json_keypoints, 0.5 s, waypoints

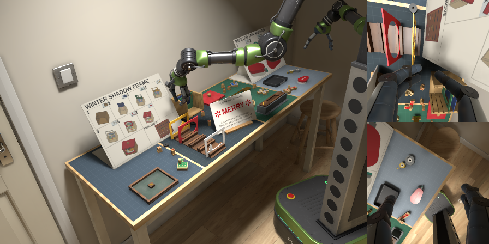R 501 -256 1016, 13 0 -99, -51 -86 -6, 126, tips 0 -75 146, 12 74 147, -12 74 147. L 343 707 976, 7 3 -100, 91 41 8, 25, tips 0 22 146, 12 -21 147, -12 -20 146. Base. Camera -852 1083 1590, 82 -26 -51, -36 -93 -9
{"right": {"points": [486.2, -255.7, 1134.6, 538.3, -193.2, 1020.1, 464.3, -318.8, 1011.0], "thumb": [0.0, -74.8, 145.6], "index": [11.5, 73.6, 146.7], "middle": [-11.5, 73.6, 146.7]}, "left": {"points": [334.2, 703.1, 1095.3, 363.5, 716.4, 977.5, 322.3, 697.8, 973.9], "thumb": [0.0, 22.0, 145.6], "index": [11.5, -20.6, 146.6], "middle": [-11.5, -20.2, 146.2]}, "base": [0.0, 0.0, 0.000]}

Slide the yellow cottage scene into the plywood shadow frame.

{"right": {"points": [486.0, -255.9, 1134.6, 538.2, -193.3, 1020.1, 464.2, -319.0, 1010.9]}, "left": {"points": [295.7, 737.7, 1062.5, 308.7, 744.0, 941.2, 267.1, 726.6, 944.3], "thumb": [0.0, 22.2, 146.0], "index": [11.5, -20.7, 146.5], "middle": [-11.5, -20.3, 146.2]}, "base": [0.1, -0.1, 0.000]}
